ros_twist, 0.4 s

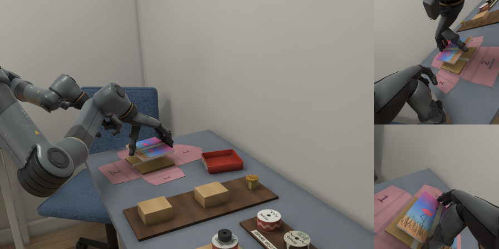R 521 -195 51, 3 -1 -100, 99 -11 3, 96, tips 17 -14 121, 29 107 122, 6 106 124, -18 106 121. L 460 -12 57, 8 -4 -100, -86 50 -9, 24, tips 17 -18 108, 26 -74 109, 6 -44 75, -13 -40 67. Base. Camera -36 -1189 511, 55 77 -33, 80 -60 -6

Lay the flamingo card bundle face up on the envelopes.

right_twist: {linear: {x: 0.008, y: 0.014, z: -0.032}, angular: {x: 0.01, y: 0.00, z: 0.02}}
right_gripper: {position: 0.089}
right_thumb: {thumb_x: 0.000, thumb_y: -0.003, thumb_z: 0.000}
right_index: {index_x: 0.000, index_y: 0.000, index_z: 0.000}
right_middle: {middle_x: 0.000, middle_y: 0.000, middle_z: 0.000}
right_ring: {ring_x: 0.000, ring_y: 0.000, ring_z: 0.000}
left_twist: {linear: {x: 0.001, y: 0.000, z: -0.001}, angular: {x: 0.00, y: 0.00, z: 0.00}}
left_gripper: {position: 0.024}
left_thumb: {thumb_x: 0.000, thumb_y: 0.000, thumb_z: 0.000}
left_index: {index_x: 0.000, index_y: 0.000, index_z: 0.000}
left_middle: {middle_x: 0.000, middle_y: 0.000, middle_z: 0.000}
left_ring: {ring_x: 0.000, ring_y: 0.000, ring_z: 0.000}
cmd_vel: {linear: {x: 0.000, y: 0.000}, angular: {z: 0.000}}
